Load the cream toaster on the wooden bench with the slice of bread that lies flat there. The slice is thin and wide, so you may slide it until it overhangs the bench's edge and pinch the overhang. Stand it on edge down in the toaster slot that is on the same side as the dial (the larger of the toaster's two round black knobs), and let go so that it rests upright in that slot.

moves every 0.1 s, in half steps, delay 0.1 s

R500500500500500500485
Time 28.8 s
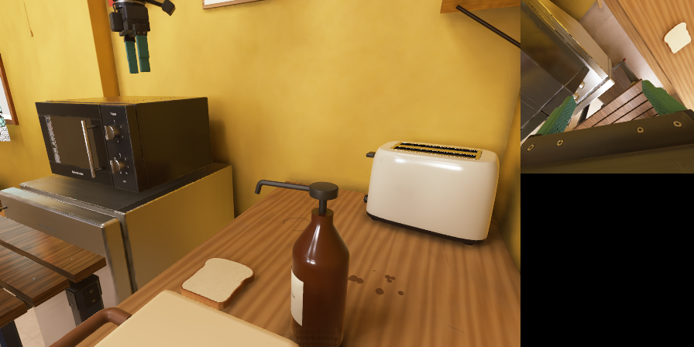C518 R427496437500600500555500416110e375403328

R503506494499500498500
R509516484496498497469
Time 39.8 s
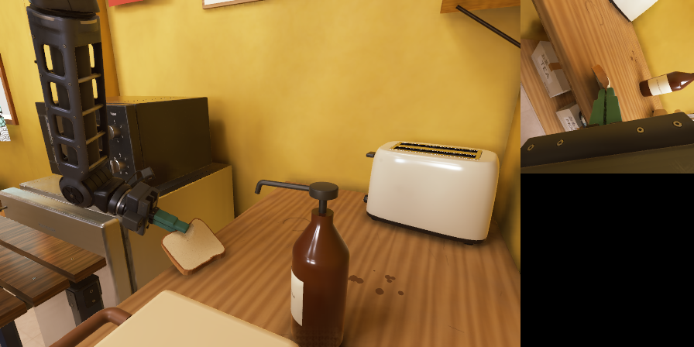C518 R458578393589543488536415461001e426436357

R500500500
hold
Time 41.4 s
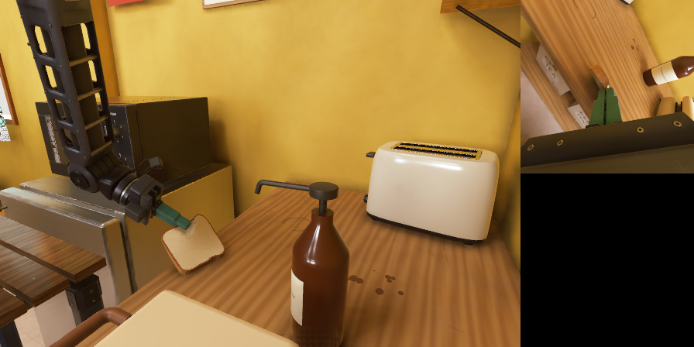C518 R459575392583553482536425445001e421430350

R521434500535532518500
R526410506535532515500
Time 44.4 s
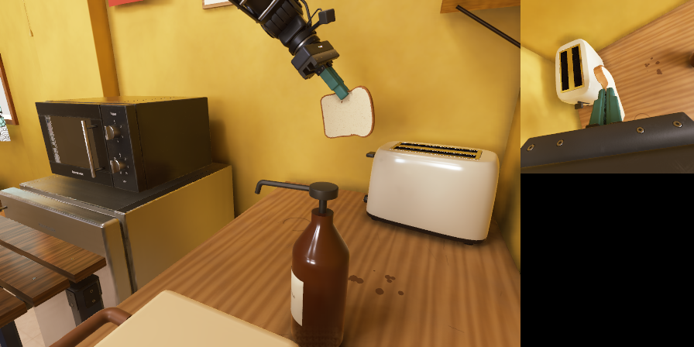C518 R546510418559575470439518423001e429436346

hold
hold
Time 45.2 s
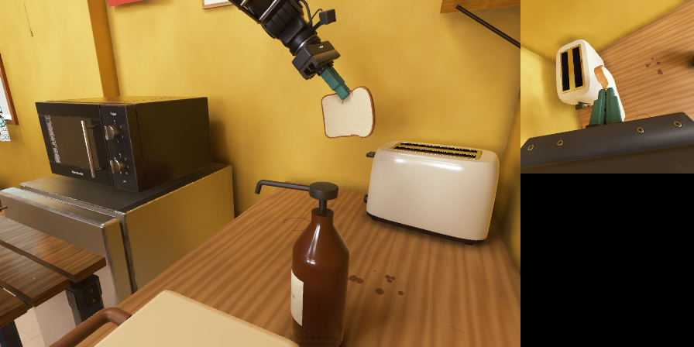C518 R547511418560574470439518423001e429436346

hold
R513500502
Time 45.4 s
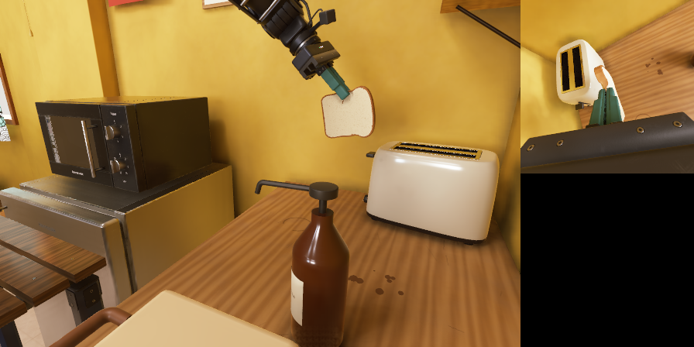C518 R547510418560574470439518423001e429436346

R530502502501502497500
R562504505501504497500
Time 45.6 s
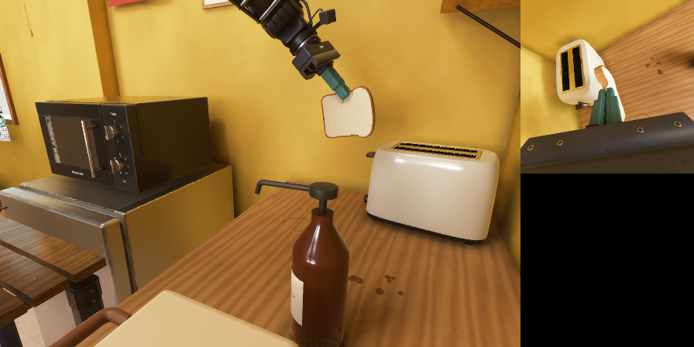C518 R547510418560574470439518423001e429436346

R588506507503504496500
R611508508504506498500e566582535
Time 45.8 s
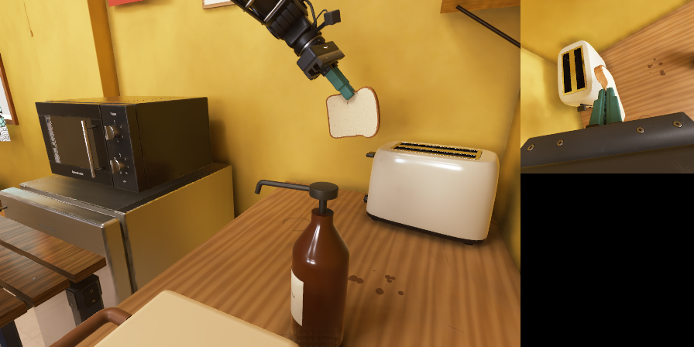C518 R550511418560574470439519423001e431438347

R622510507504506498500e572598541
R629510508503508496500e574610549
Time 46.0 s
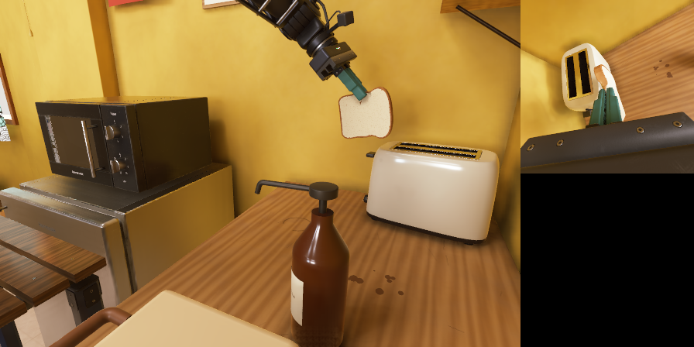C518 R559511419560574470438520424001e436444350

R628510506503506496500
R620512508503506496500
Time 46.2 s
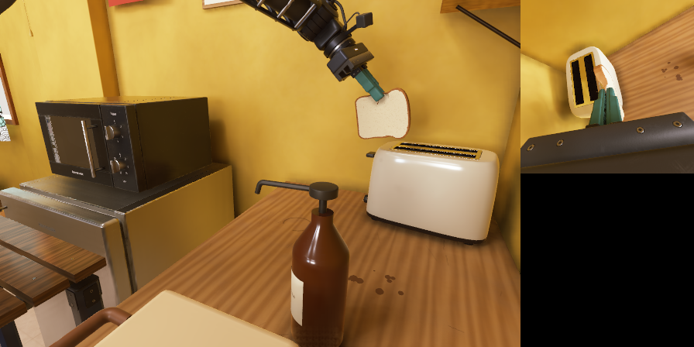C518 R569512419559574469436520426001e442453353

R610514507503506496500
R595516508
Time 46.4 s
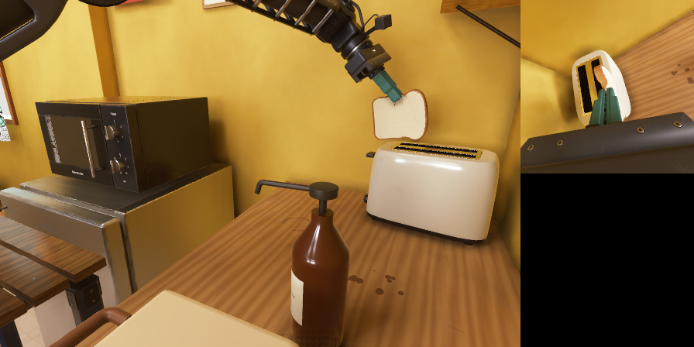C518 R579513420559574469435521427001e448462358

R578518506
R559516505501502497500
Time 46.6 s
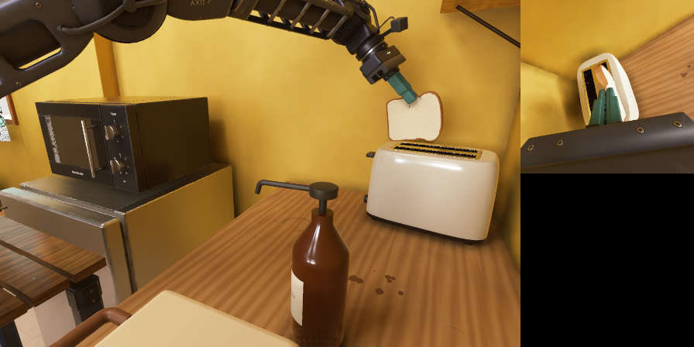C518 R587514420559574468434522428001e452472364

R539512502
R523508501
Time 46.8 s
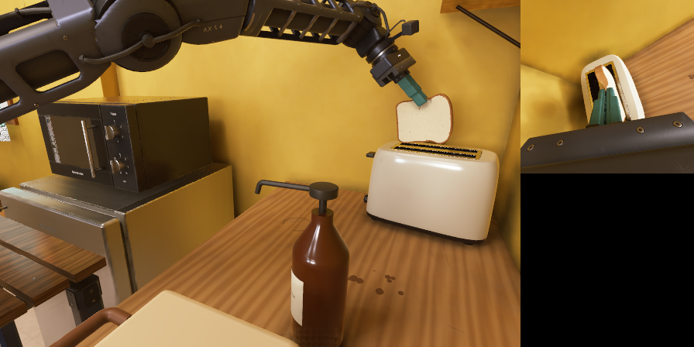C518 R592516421559574468434523429001e454481369

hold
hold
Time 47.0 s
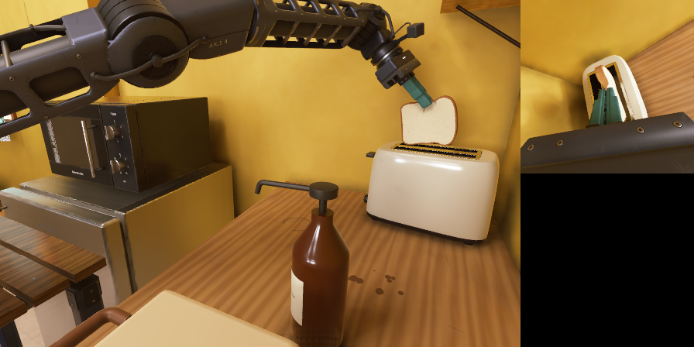C518 R595516421559574468433523429001e455486372

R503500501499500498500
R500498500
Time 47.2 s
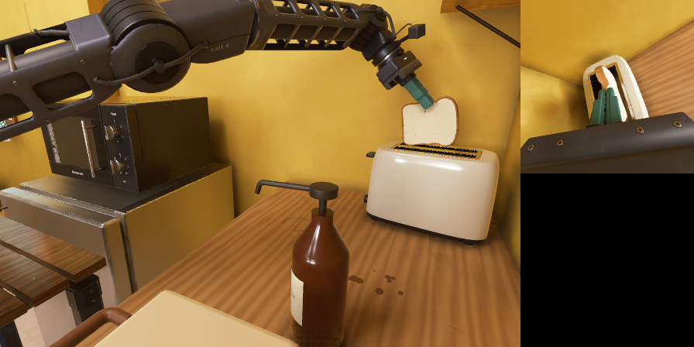C518 R595517421560574468433523429001e455487373

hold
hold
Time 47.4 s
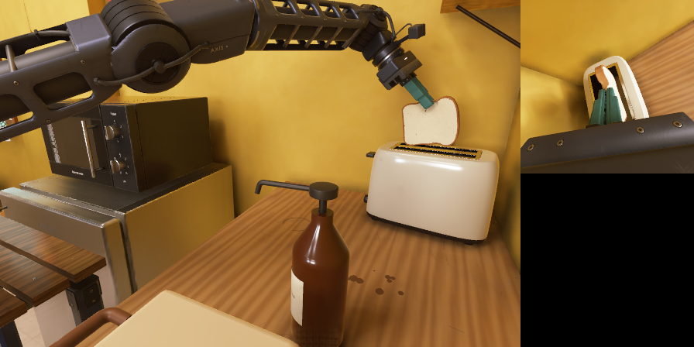C518 R595517421560573468434523429001e455487373

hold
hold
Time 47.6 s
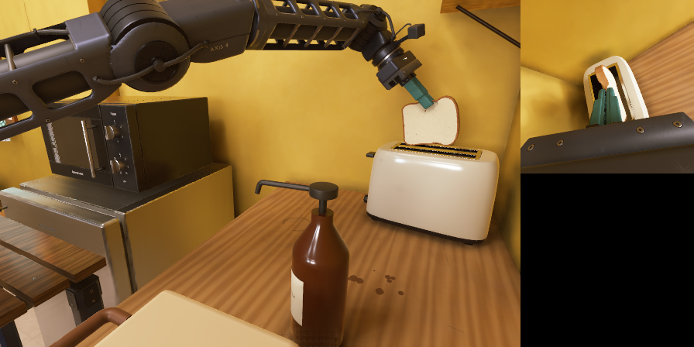C518 R595517421560573468434523429001e455487373

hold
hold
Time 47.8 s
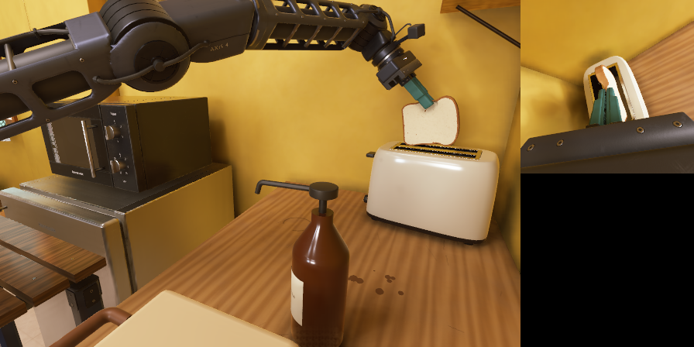C518 R595517421560573468434523429001e455487373

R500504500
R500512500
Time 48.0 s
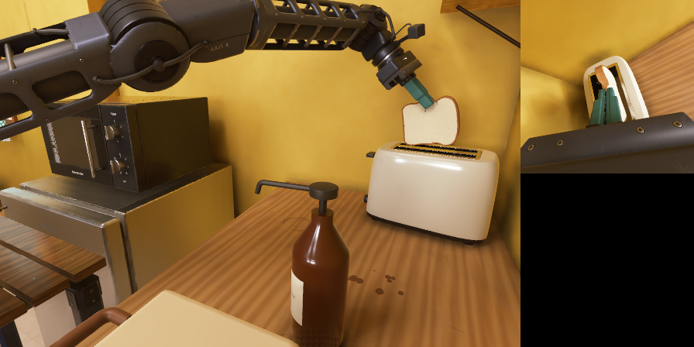C518 R595517421560573468434523429001e455487373

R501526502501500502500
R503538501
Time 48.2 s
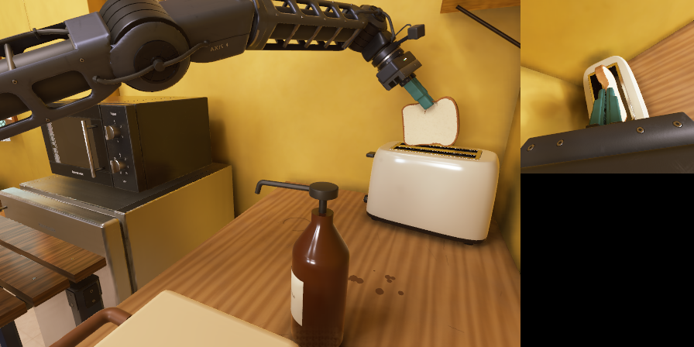C518 R595517421560573468434523429001e455487373

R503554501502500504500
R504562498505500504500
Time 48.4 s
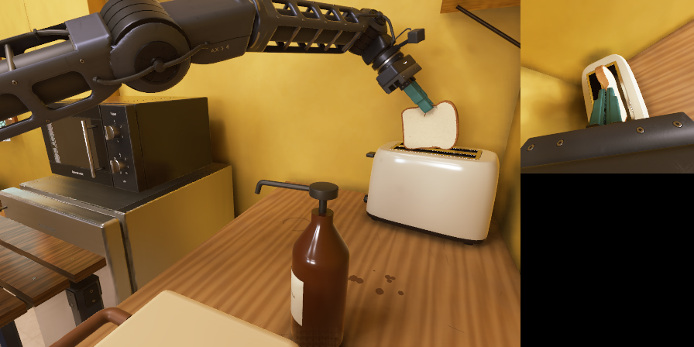C518 R595520421560574468433523429001e455487372

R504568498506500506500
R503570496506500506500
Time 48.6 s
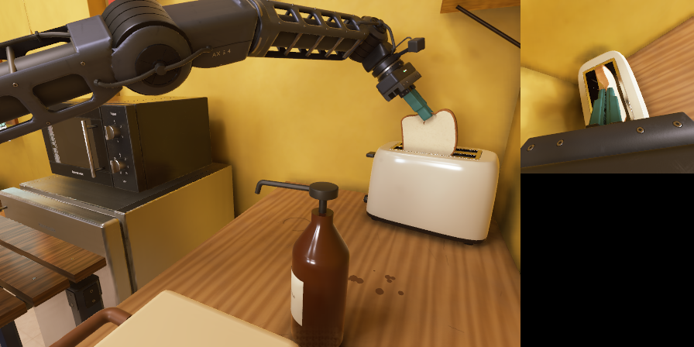C518 R596525421559575469433523429001e456488372

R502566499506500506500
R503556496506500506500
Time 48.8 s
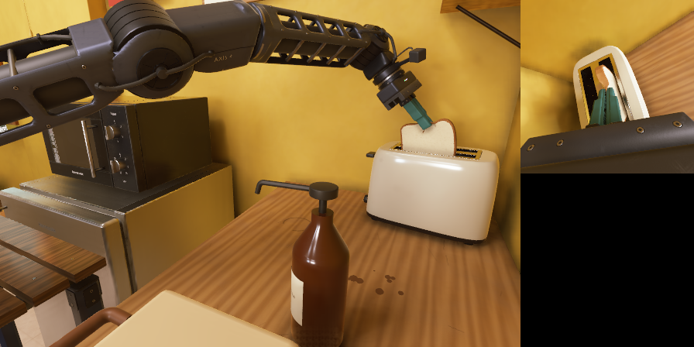C518 R596530421558576470433523430001e457490371

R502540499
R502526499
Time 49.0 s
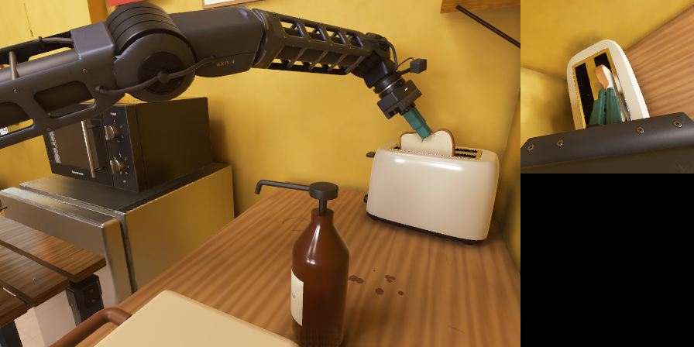C518 R596535421556577471432523430001e458491370

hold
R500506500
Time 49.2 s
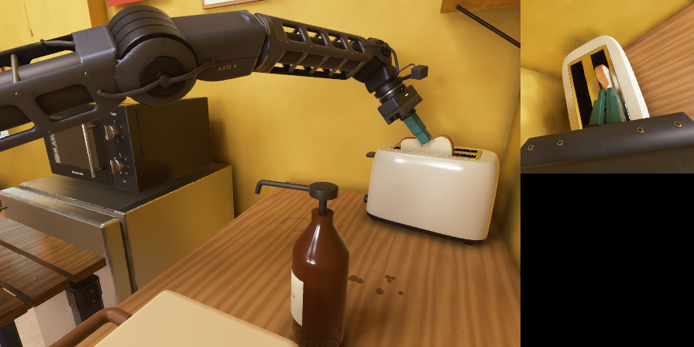C518 R596538421556578472432523430001e458492369

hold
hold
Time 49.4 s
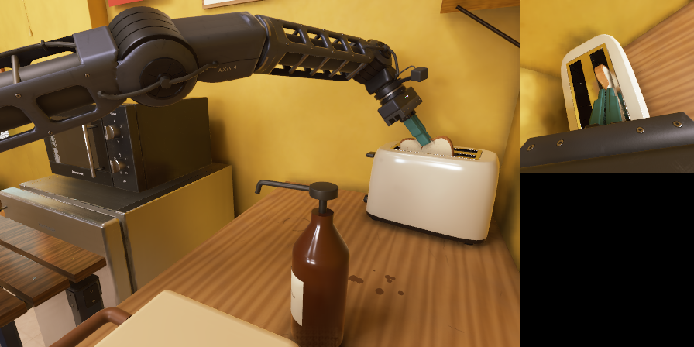C518 R596538420556578472432523430001e458492369

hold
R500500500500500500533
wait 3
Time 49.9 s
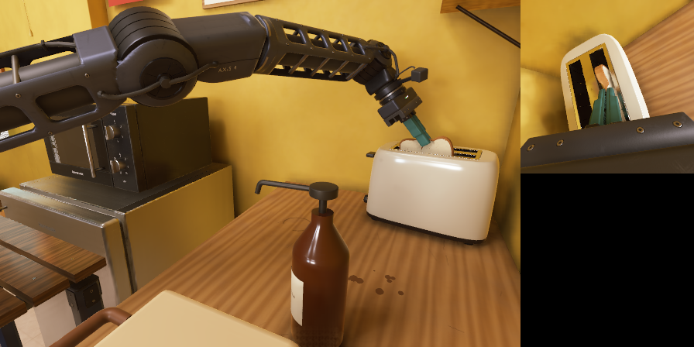C518 R596538420556578472432523430001e458492369

R498498501
hold
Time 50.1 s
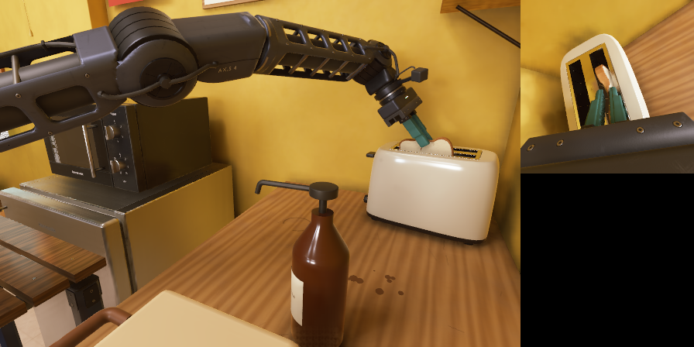C518 R596539420556578472432523430020e458492369

hold
R496492502
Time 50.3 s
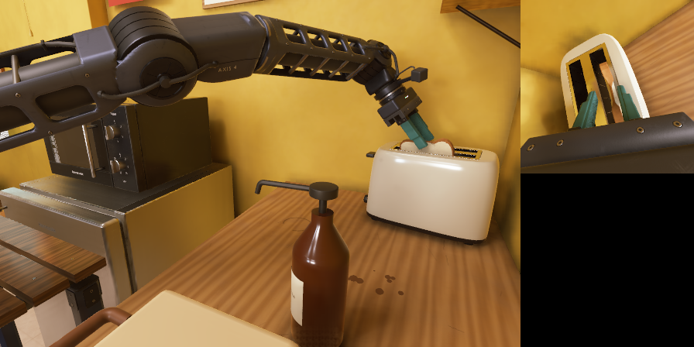C518 R596538421556578472432523430034e458492369

R490480503
R481462508
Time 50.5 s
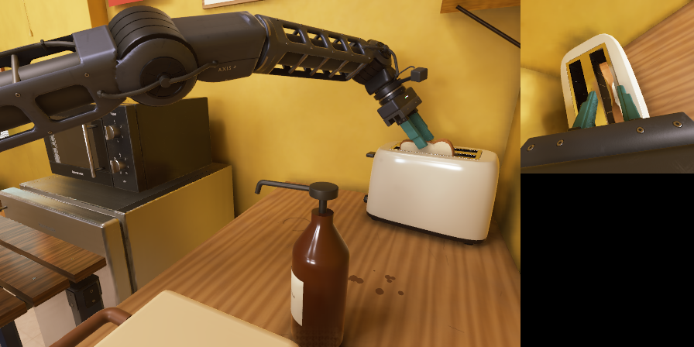C518 R596538421556578472432523430034e458492369

R471444513e489458488
R460426519
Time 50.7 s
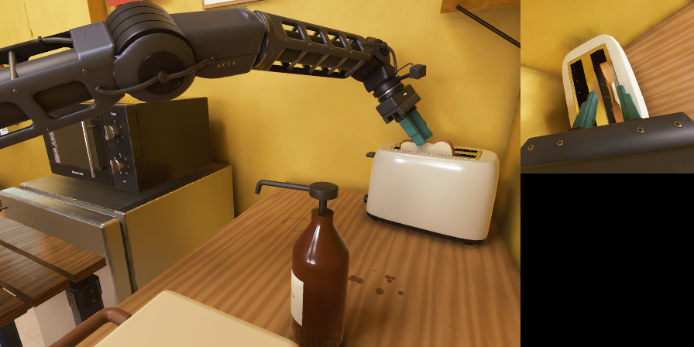C518 R595536421556578472432523430034e458490369

R451410524
R444398528
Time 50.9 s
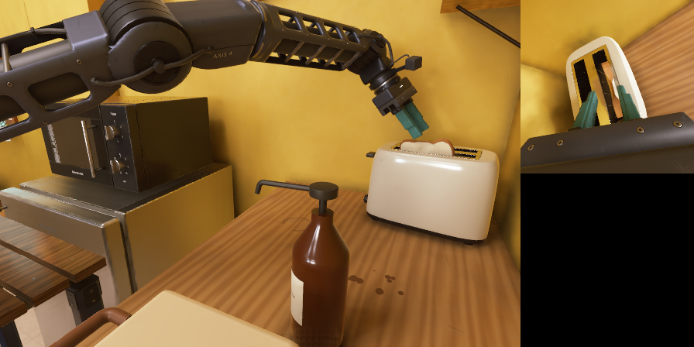C518 R592531422556578472432523430034e456486368

R443398528
R450412525
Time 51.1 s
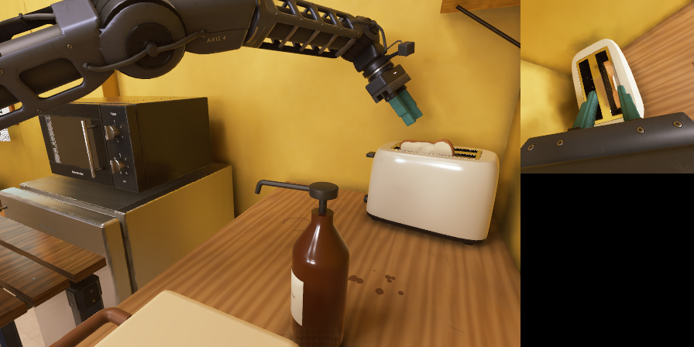C518 R588523424556578472432523430034e454480367

R461434521
R477460512
